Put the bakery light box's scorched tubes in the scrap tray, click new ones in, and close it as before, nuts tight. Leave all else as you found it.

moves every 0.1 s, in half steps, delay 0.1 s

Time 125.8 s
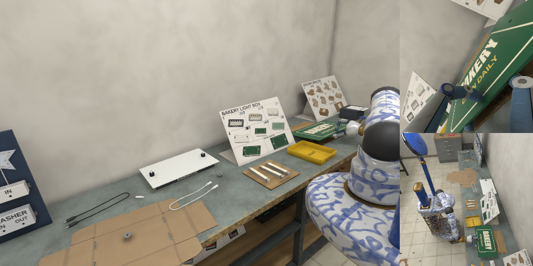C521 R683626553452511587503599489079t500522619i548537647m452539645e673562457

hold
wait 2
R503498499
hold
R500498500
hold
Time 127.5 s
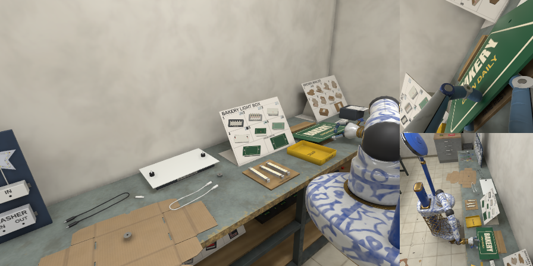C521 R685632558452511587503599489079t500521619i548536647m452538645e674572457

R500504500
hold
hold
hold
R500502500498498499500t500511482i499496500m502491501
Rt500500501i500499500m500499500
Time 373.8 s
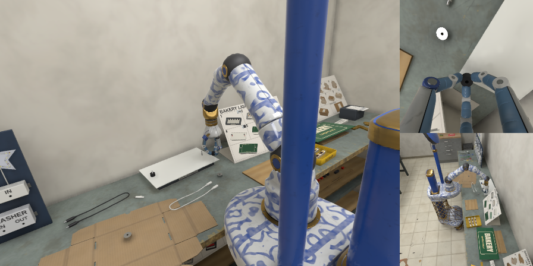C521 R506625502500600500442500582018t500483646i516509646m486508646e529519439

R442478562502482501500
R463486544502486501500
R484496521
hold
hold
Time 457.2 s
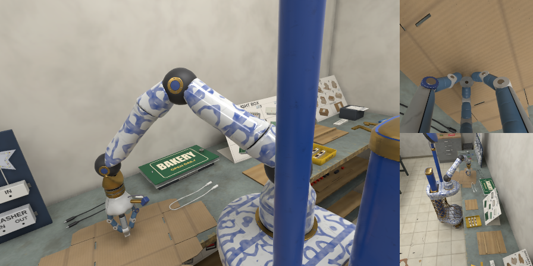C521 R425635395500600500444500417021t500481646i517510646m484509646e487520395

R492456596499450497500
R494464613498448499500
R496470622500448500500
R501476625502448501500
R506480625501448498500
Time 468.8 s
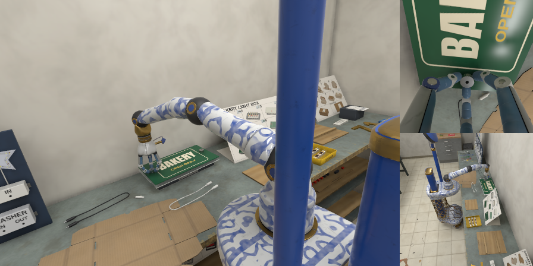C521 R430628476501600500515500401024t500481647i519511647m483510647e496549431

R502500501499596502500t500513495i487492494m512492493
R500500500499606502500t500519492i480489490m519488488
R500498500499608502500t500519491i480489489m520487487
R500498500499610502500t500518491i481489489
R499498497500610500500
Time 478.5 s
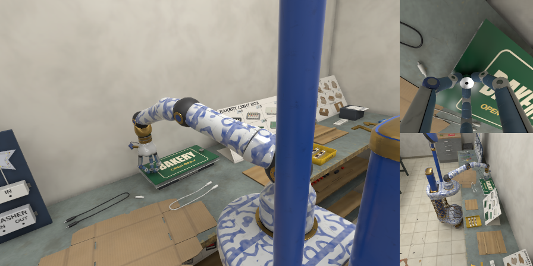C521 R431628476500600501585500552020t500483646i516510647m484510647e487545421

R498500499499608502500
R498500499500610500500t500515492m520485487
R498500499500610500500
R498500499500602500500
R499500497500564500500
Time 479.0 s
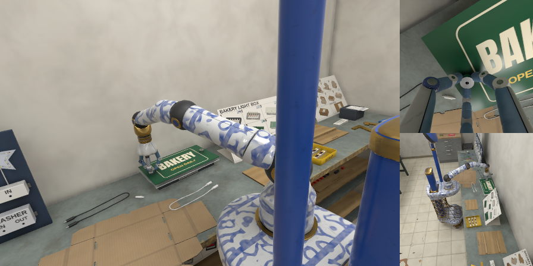C521 R430628477500600500593500462020t500483646i517510647m485510647e485547418

hold
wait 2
Rt500508497i489495495m510492495
R498500499500496500500t500501500i499500500m501500500
R498500499500488500500t500499500i501500500m499500500
R501500498500474500500t500498500i501500500m498500500
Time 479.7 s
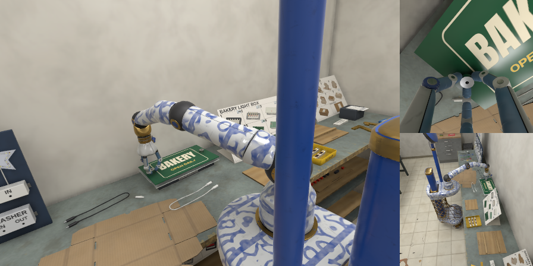C521 R430628476501600501579500438022t500482647i518510647m485510647e484547418

R501500498500438500500t500498499i501500499m498500499
R500500500500404500500t500498499i501501499m498501499
R501500503500392500500t500494500i504503499m495503500
R502500501500388500500
R500498500501388498500i502501500m496502500
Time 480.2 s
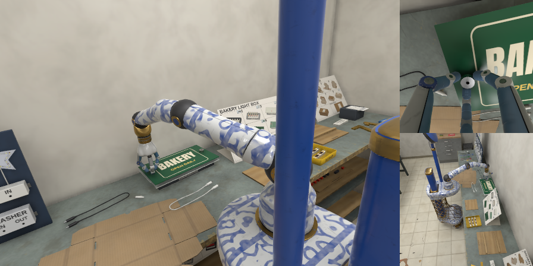C521 R430628476500600501599500489028t500479646i521511647m482511646e486546419

R502498501501388498500
R500500500500388500500i499500500m499500500
R500500500500390500500i499500500
R502500501500390500500
R500500500500388500500
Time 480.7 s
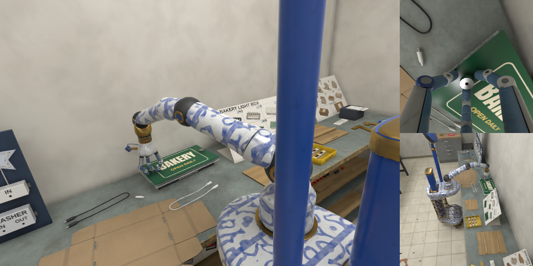C521 R430628476500600501549500587036t500474647i523513646m477513646e488545422

R500498500501388498500
R500498500501390498500
R502500501500390500500
R502500501500388500500
R500500500501388498500
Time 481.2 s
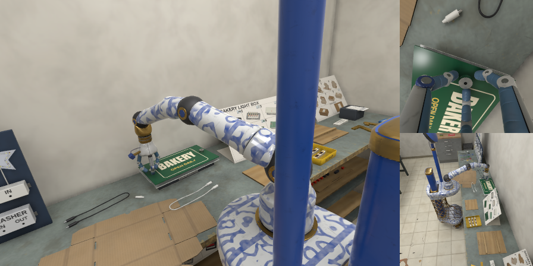C521 R430628476499600500448500585036t500474647i523513646m477513646e491545425

R500500500501390498500
R500500500501388498500
R500498500501388498500
R501498498501388498500
R500500500501388498500
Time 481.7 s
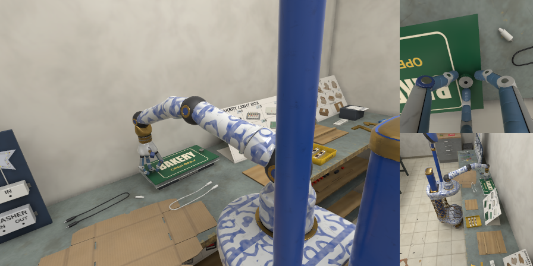C521 R430628476500600500400500495036t500474647i523513646m477513646e493546427

R502500501501390498500
R500500500501390498500
R500500500501388498500
R502500501499388497500e512512511
R500500500500388500500
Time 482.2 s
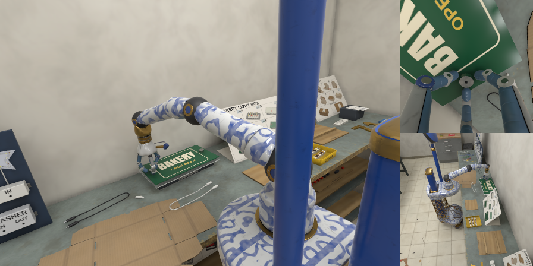C521 R430628476500600500456500410036t500474647i523513646m477513646e494548429

R500498500500396500500
R501498498501436498500
R500500500
R500500500500498500500
R500500500
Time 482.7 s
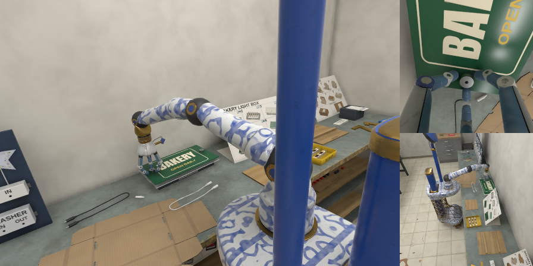C521 R430628476501600500525500403036t500474647i523513646m477513646e496549431

Rt500503500i498499500m502499500
Rt500505500i496498500m504498500
R500498500t500505500i496498500m504498500
R500498500500502500500t500505500i496498500m504497500
R500498500t500505500i496497500m504497500
R500498500500504500500t500505500i498499500m504497500
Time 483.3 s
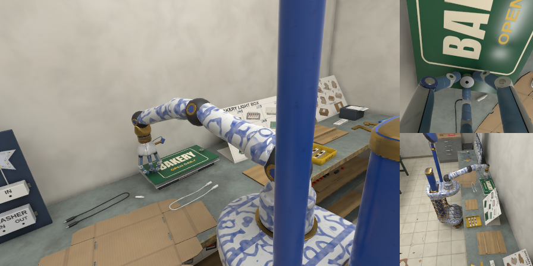C521 R430628476501600500525500403026t500480647i519511647m481511647e496549431

R500500500500510500500t500500499i501500500m504498500
R501500498500526500500t500504498i494496498m505498498
R501500498499544502500t500510495i486492493m511493493
R500500500499570502500t500513495i483491492m513491492
R500498500500596500500t500513494i484493492
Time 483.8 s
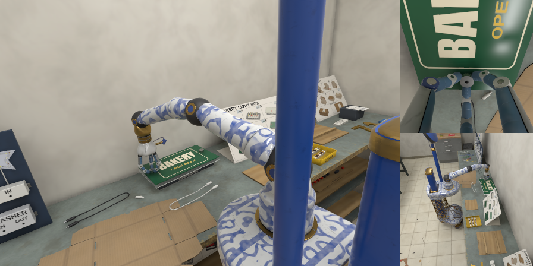C521 R430628476500600500505500400022t500481647i518509647m485509646e496549431

R500498500500608500500t500514494i483491491m515491492
R501498498499610502500t500515493i481490490m516490491
R499498497499608502500t500517492i480489488m518489489
R498498499499608502500
R498498499499610502500
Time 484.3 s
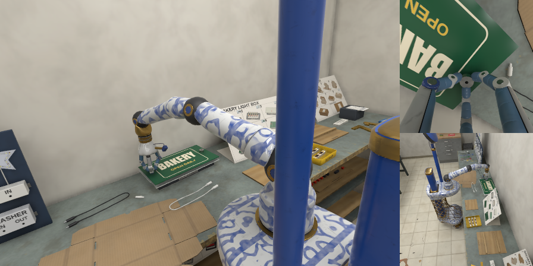C521 R431628477500600499426500433020t500482646i517510646m484509646e494548429

R498498499500610500500
R498498499500610500500
R498498499499610502500
R497498498501608503500
R497498498501608503500
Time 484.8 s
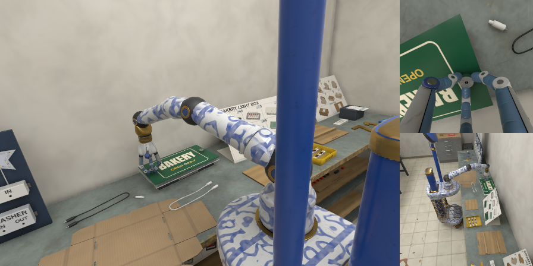C521 R431628477500600499405501530020t500482647i516510646m484508646e492547427

R497498498499608502500
R497498498499608502500i482488490m519490489
R497498498499610502500
R497498498499610502500
R496500500502610501500
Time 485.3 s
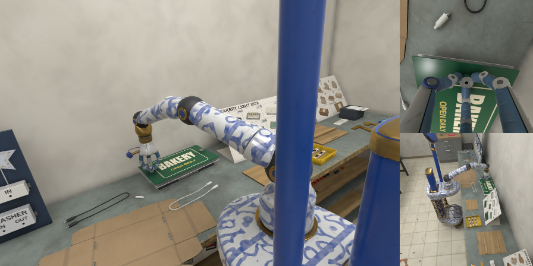C521 R431628476500600500488500599020t500482646i516510646m484508646e490545424

R497500501502610501500
R497498501499608502500
R497500501499608502500t500516492i482487489m520488488
R498500499500610500500
R498500499500610500500
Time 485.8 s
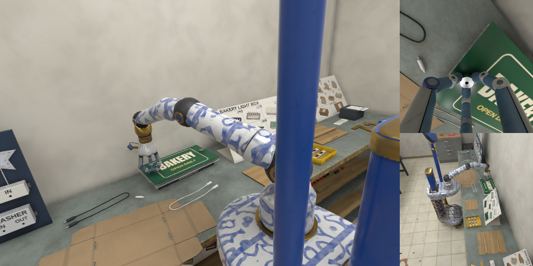C521 R431628476500600500579500561020t500483646i516510646m484509646e487546421

R498500499502608501500
R498500499502608501500
R498500499500610500500
R498500499499602502500
R500500500499562502500
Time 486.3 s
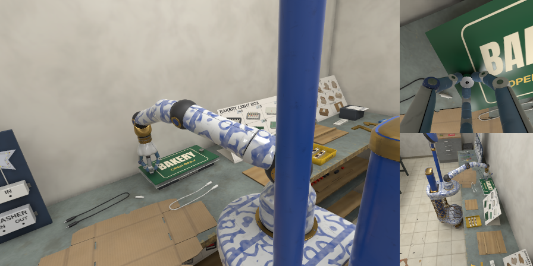C521 R430628476500600501592500462020t500483646i517510647m485509646e485547418

R500500500500522500500
hold
hold
R500500500500498500500t500512494i485491491m514491492
R500500500500496500500t500504499i495497498m505497498
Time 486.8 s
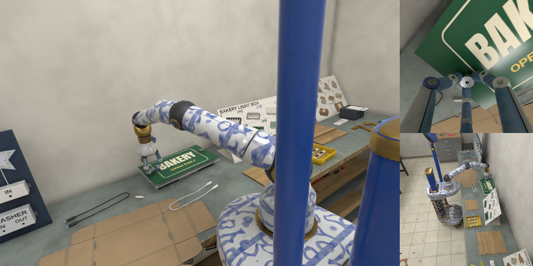C521 R430628476500600501578500438020t500483646i517509647m485509646e484547418

R500500500500488500500t500499500i501500500m499500500
R500500500500474500500t500499500i501500500m499501500
R500500500500440500500t500498500i501500500m499501500
R500500500501408498500t500498500i502500500m499501500
R500498500501392498500t500494500i504502500m495503500
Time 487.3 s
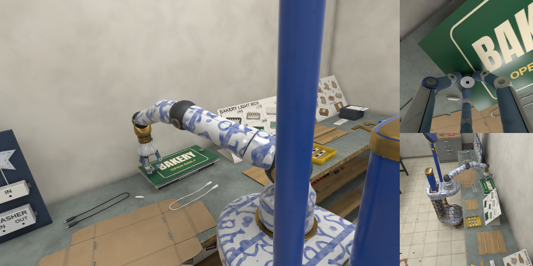C521 R430628476500600501587500451024t500481647i519511647m483510646e485547418

R500498500500388500500i504502500m494503500
R500498500500388500500t500496500i502502500m496502500
R502498501500388500500
R500500500501388498500i500500499
R500500500501388498500
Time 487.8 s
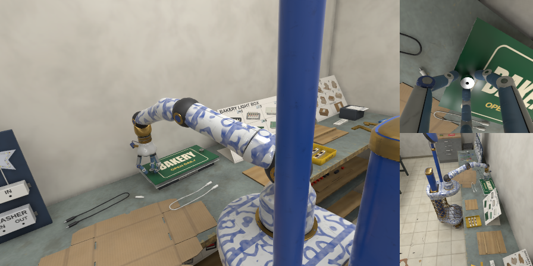C521 R430628476500600501581500559036t500474647i523513647m478513647e487545421

R500500500500390500500
R502500501500390500500
R502500501501388498500
R500498500501388498500
R500498500499388497500
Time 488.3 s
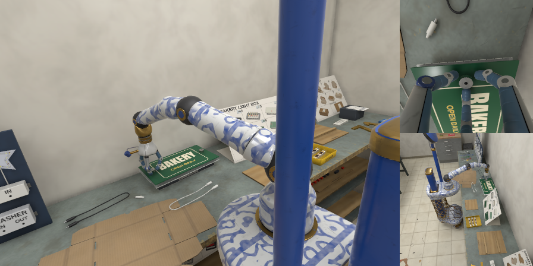C521 R430628476499600501488499599036t500474647i523513646m478513647e490545423

R500500500498388499500
R500502500500388500500
R502500501501390498500
R501498498501390498500
R500498500500388500500
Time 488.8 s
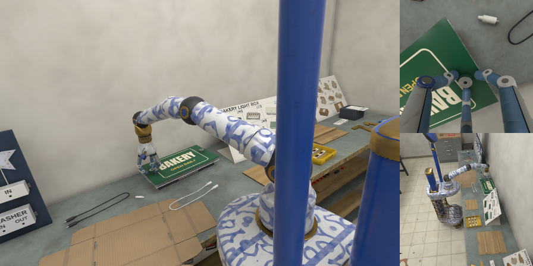C521 R430628476500600500407500537036t500474647i523513646m478513647e492546426

R502498501500388500500
R502500501501388498500
R500500500501388498500
R500500500501388498500
R500500500501390498500
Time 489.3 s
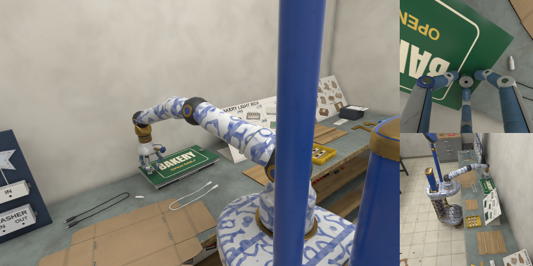C521 R430628476500600499423500436036t500474647i523513646m478513647e494548429

R500500500501390498500e511508513
R500500500500388500500
R502500501500396500500
R501500498500436500500
R500500500500478500500
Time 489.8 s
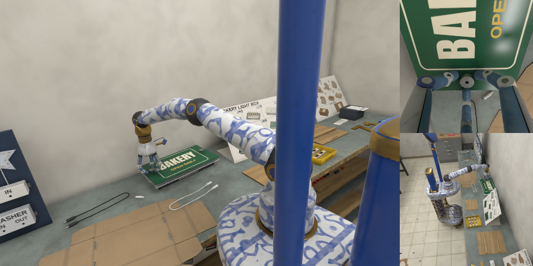C521 R430628476501600500516500401036t500474647i523513646m478513647e496549431

hold
R500498500
hold
hold
Rt500506500i496498500m504497500
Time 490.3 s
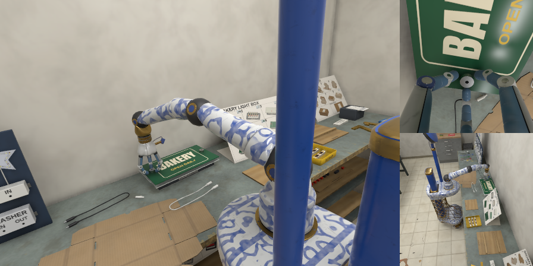C521 R430628476501600500525500403036t500474647i523513646m478513647e496549432

R500500500500502500500
Rt500506500i496498500m504498500
R500498500500502500500t500506500i496498500m504498500
R500498500500504500500t500501500i496498500m504498500
R501500498500510500500i501500500m504497500
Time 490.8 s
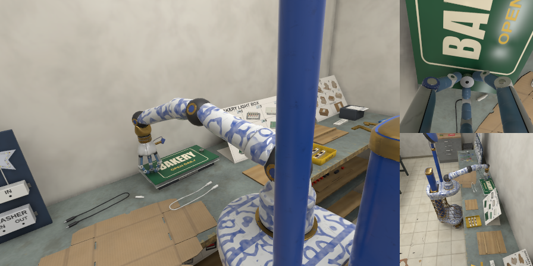C521 R430628476501600500524500403025t500481647i519511647m482510647e496549432

R501500498500524500500t500505498i497498498m503498498
R500500500500544500500t500511496i490495496m508496496
R502500501500572500500t500514494i487493494m510494494
R501500498500596500500t500513494i486492493m511493494
R499500497499606502500t500514494i485491493m513491493
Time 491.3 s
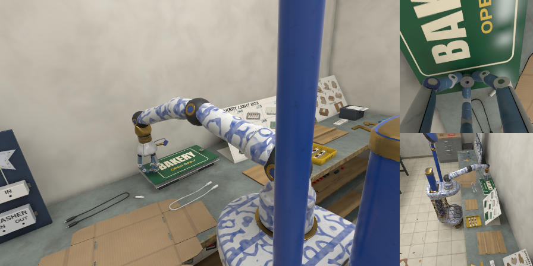C521 R430628477501600500479500402021t500482647i518510646m485510646e496549431

R499498497499610502500t500515493i484491492m514490492
R499498497499610502500
R499498497500608500500
R499498497499608502500i484492492
R497498496499610502500
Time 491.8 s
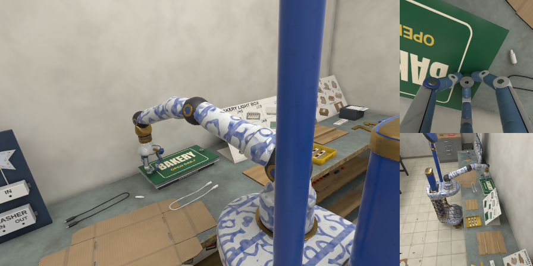C521 R431628477500600500405500468021t500482647i517509646m485509646e494547429

R497498496499610502500
R497500498499610502500
R497498498499608502500
R497498498499608502500
R497500498499608502500
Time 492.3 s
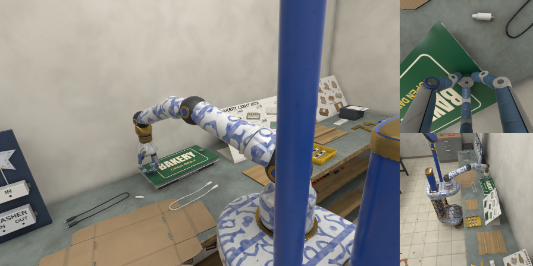C521 R431628476500600499424500566020t500482647i517509646m484509646e492546426

R497498498502610501500
R496498500502610501500
R496500500499608502500
R496500500499608502500i486492493m515489491
R497500501501610503500
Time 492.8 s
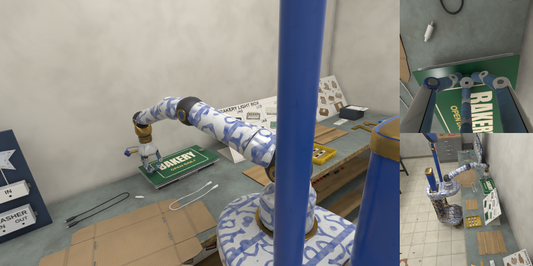C521 R431629476500600500518500598020t500483647i516510646m484509646e489546423

R497500501502610501500
R497500501500610500500
R497500501499610502500
R498500499501608503500
R498500499502608501500i484493492m513486491
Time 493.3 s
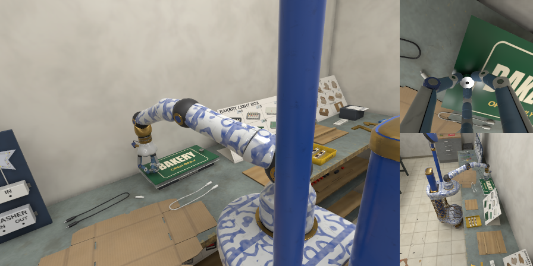C521 R430629476500600500594500533020t500483647i518508646m485511646e487546421

R497500501500610500500
R499500502500610500500i482496492m511484492
R500500500500602500500
R500500500500564500500i480498491m510482491
R503500499500524500500i478501491m512488492
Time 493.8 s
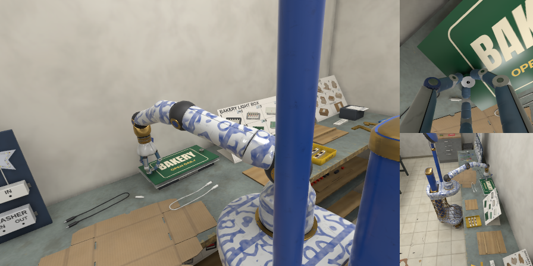C521 R430629476500600501584500446020t500484646i521505646m485508646e484547418

hold
Ri478503492m515497494
Rt500508496i485498494m511497495
Rt500503499i494500499m504499499
Rt500499500i501500500m500499500
Rt500499500i501501500m499500500
Rt500499499i501502499m498501499
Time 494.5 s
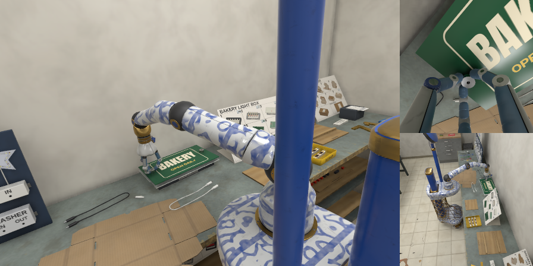C521 R430629477500600501578500438020t500484646i521504646m483503645e484547418

Rt500499499i501503499m498502499
R503496499500498500500t500494499i503505500m495505500
R503478499t500486500i508510501m491510502
R505460498500498500500t500482500i511512501m488513502
R516450495500494500500t500482500i514512500m486513501
